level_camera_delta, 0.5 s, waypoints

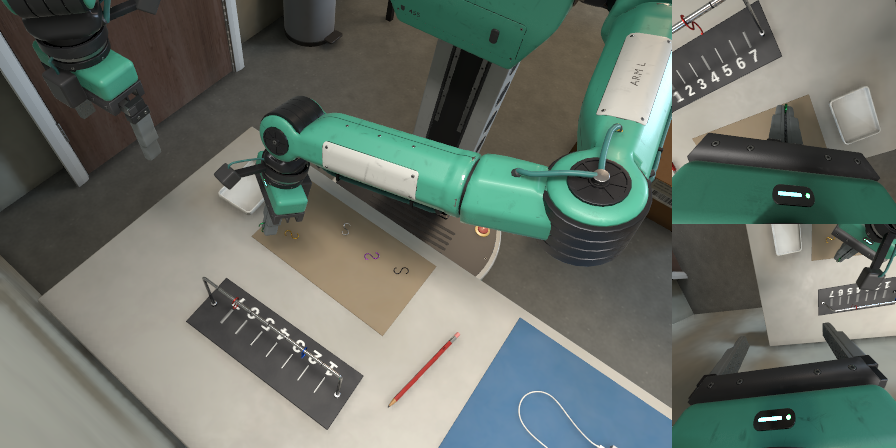R -259 493 443, 0 100 0, 83 0 -56, 110. L -74 704 428, -20 97 -15, -34 8 94, 1. Camera 798, 4 85 53, 100 -5 0

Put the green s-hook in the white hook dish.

R500500500500500500500 L472518611508553477499
